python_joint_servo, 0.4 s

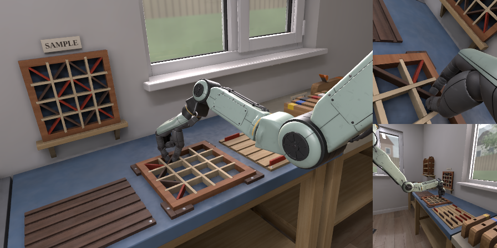R joints 37 32 70 24 -70 -37, 687 -332 19, 5 2 -100, 100 -2 5, 0, tips 19 44 149, 22 69 150, 8 54 75, -13 51 67. Torso joints 622. Base. Camera 319 378 449, 36 -86 -37, -93 -36 -9
arm.servo_j([0.641, 0.557, 1.224, 0.421, -1.220, -0.644])
arm.gripper.move(0.000)
arm.move_thumb(0.019, 0.044, 0.149)
arm.move_index(0.022, 0.069, 0.150)
arm.move_middle(0.008, 0.054, 0.075)
arm.move_ring(-0.013, 0.051, 0.067)
torso.move(0.622)
base.move(0.000, 0.000, 0.000)

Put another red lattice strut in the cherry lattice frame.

arm.servo_j([0.641, 0.560, 1.244, 0.418, -1.241, -0.635])
arm.gripper.move(0.006)
arm.move_thumb(0.019, 0.038, 0.149)
arm.move_index(0.021, 0.075, 0.150)
arm.move_middle(0.008, 0.052, 0.086)
arm.move_ring(-0.013, 0.048, 0.076)
